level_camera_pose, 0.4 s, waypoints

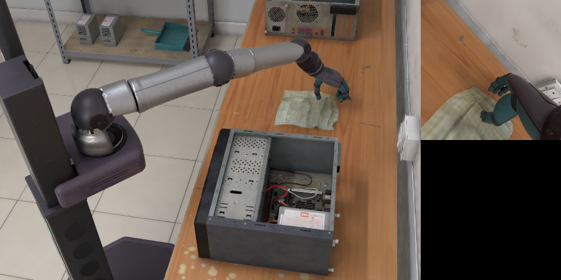R 324 1209 1454, 0 100 0, 100 0 4, 51, tips 15 14 124, 21 79 125, 4 81 125, -13 82 122, -29 105 102. Camera 1252, -5 69 72, 100 7 0
R581802614500600500600500504051t500500500i500500500m500500500r500500500l500500500

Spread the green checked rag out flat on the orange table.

R577804616501600500600499509096t500475499i501525499m500523500r500520500l501498501
